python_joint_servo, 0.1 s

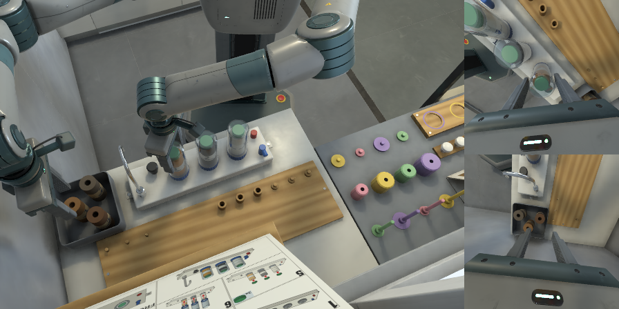R joints 107 44 -95 69 99 -101 92, 705 -404 241, 0 0 -100, 92 39 1, 56. L joints 109 -12 -107 76 -66 76 159, 546 -202 135, 0 0 -100, 97 -23 0, 68. Torso joints 594. Base. Camera 933 -56 964, -43 1 -90, -1 100 1
right.servo_j([1.870, 0.768, -1.653, 1.203, 1.723, -1.757, 1.614])
right.gripper.move(0.056)
left.servo_j([1.907, -0.201, -1.861, 1.327, -1.157, 1.318, 2.770])
left.gripper.move(0.068)
torso.move(0.594)
base.move(0.000, 0.000, 0.000)

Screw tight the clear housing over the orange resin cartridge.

left.servo_j([1.917, -0.203, -1.876, 1.328, -1.139, 1.306, 2.872])
